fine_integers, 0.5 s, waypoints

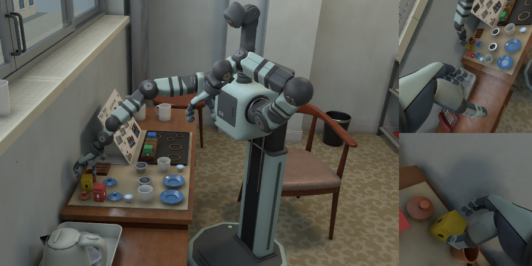R 664 -300 710, -1 0 -100, 92 -39 -1, 57, tips 12 5 105, 20 74 106, 5 74 105, -8 34 55. L 333 158 1108, -12 13 -98, -64 75 17, 70, tips 13 2 105, 17 -81 105, 3 -81 105, -11 -81 102. Base. Camera 1013 1326 1678, -45 -79 -42, -88 48 4
66383,-29981,71018,-26157,-17351,152,5650,1245,468,10453,2015,7399,10555,530,7357,10536,-838,3405,5524,33303,15813,110825,10570,-28784,-2509,7037,1251,224,10467,1724,-8088,10522,348,-8057,10537,-1062,-8111,10199,0,0,0

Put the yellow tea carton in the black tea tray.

66323,-29893,68712,-26234,-17238,32,5638,1251,477,10455,2008,7338,10554,526,7376,10538,-836,3404,5534,33290,15803,110827,10570,-28784,-2514,7060,1233,294,10452,1709,-8089,10491,351,-8051,10541,-1042,-8099,10209,9,0,3
